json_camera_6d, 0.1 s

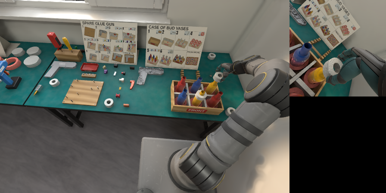R 430 -117 753, 0 54 84, -1 -84 54, 52, tips 13 7 105, 18 71 106, 3 72 106. Base. Head 4 57. Camera 770, 0 -54 -84
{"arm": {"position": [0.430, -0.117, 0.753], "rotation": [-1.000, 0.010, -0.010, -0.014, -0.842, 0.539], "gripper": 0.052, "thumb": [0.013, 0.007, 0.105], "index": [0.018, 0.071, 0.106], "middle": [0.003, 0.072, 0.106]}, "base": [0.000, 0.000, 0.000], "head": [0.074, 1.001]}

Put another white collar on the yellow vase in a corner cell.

{"arm": {"position": [0.430, -0.116, 0.754], "rotation": [-1.000, 0.012, -0.008, -0.014, -0.843, 0.538], "gripper": 0.038, "thumb": [0.013, 0.013, 0.104], "index": [0.018, 0.067, 0.106], "middle": [0.003, 0.070, 0.105]}, "base": [0.000, 0.000, 0.000], "head": [0.073, 1.001]}
